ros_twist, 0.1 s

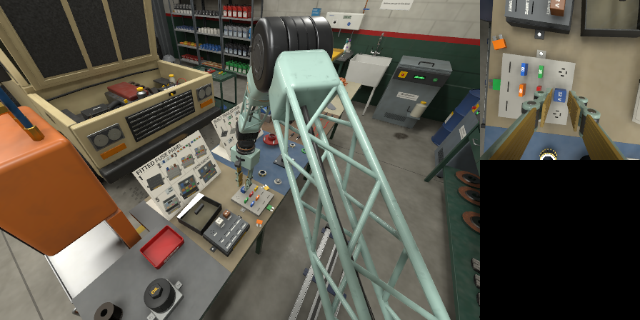R 608 649 84, -4 0 -100, 0 100 0, 35. Camera 47 260 871, 60 44 -67, 59 -80 0

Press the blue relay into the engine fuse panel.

twist: {linear: {x: 0.000, y: 0.000, z: 0.000}, angular: {x: 0.00, y: 0.00, z: 0.00}}
gripper: {position: 0.035}
